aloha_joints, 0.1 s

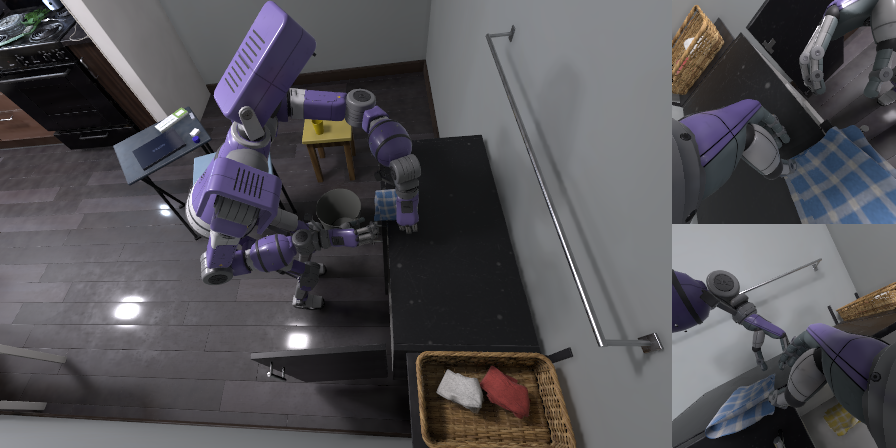R joints -8 12 -15 130 -94 -12 154, 390 -93 843, 73 62 -29, 68 -61 40, 50, tips 15 14 124, 21 79 126, 4 80 126, -12 80 122. L joints 108 8 -86 79 -103 74 155, 514 -76 836, 13 37 -92, 3 93 38, 28, tips 15 -25 124, 21 -68 125, 4 -68 125, -13 -69 122. Torso joints 369. Base. Camera 439 -645 1750, -15 52 -84, 99 4 -15
[1.882, 0.144, -1.494, 1.379, -1.794, 1.290, 2.703, 0.29, 0.015, -0.025, 0.124, 0.021, -0.068, 0.125, 0.004, -0.068, 0.125, -0.013, -0.069, 0.122, -0.142, 0.212, -0.258, 2.274, -1.637, -0.204, 2.688, 0.52, 0.015, 0.014, 0.124, 0.021, 0.079, 0.126, 0.004, 0.080, 0.126, -0.012, 0.080, 0.122, 0.369, 0.000, 0.000, 0.000]

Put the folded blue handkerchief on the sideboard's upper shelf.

[1.879, 0.161, -1.472, 1.388, -1.779, 1.273, 2.689, 0.30, 0.015, -0.025, 0.124, 0.021, -0.068, 0.125, 0.004, -0.068, 0.125, -0.013, -0.069, 0.122, -0.120, 0.282, -0.314, 2.248, -1.815, -0.287, 2.753, 0.52, 0.015, 0.014, 0.124, 0.021, 0.079, 0.126, 0.004, 0.080, 0.126, -0.012, 0.080, 0.122, 0.370, 0.000, 0.000, 0.000]
